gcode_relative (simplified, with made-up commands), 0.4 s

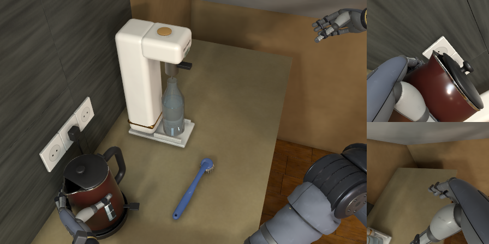R 482 -68 424, 42 64 -64, 74 -66 -17, 96, tips 15 -12 123, 21 106 124, 4 106 125, -13 107 122, -28 104 102. L 434 699 152, 77 -63 -5, -64 -77 -1, 96, tips 16 20 119, 21 -110 122, 4 -112 123, -13 -113 118, -28 -105 102. Camera -131 670 932, 63 -30 -71, -43 -90 0

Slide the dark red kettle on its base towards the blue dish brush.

T2 M100 (thumb) -1.0 -5.2 1.9
T2 M100 (index) 0.7 2.3 0.8
T2 M100 (middle) -0.1 1.2 0.3
T2 M100 (little) 0.0 1.1 0.3
